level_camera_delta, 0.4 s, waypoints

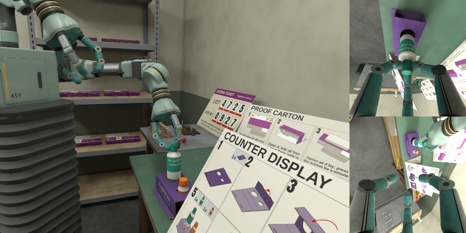R -226 23 578, 52 85 -9, 80 -52 -30, 54, tips 0 -35 146, 30 17 146, -30 17 147. L 4 242 664, 28 86 -43, 50 26 83, 22, tips 0 19 147, 17 -10 147, -16 -9 146. Base. Camera 413, 1 22 98, 100 -3 0

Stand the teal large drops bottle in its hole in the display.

R500500500500500500501t500500500i500500500m500500500 L501518500507500503485t500491496i490508494m507504497 B500500500
